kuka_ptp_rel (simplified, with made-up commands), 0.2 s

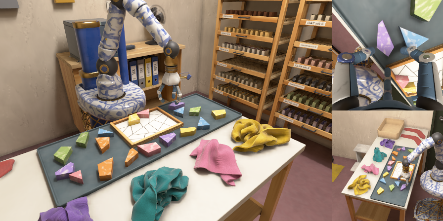R joints -50 13 -18 125 6 43 86, 355 198 63, 0 0 -100, 55 -84 0, 65, tips 0 -41 146, 35 20 146, -35 21 146. Torso joints 495. Base. Camera 1124 -415 531, -70 53 -48, 60 80 -1

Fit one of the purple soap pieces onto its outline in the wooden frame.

PTP_REL {A1 -1.73, A2 2.09, A3 -0.12, A4 -1.75, A5 1.22, A6 0.17, A7 7.99}
GRIP(65.6)
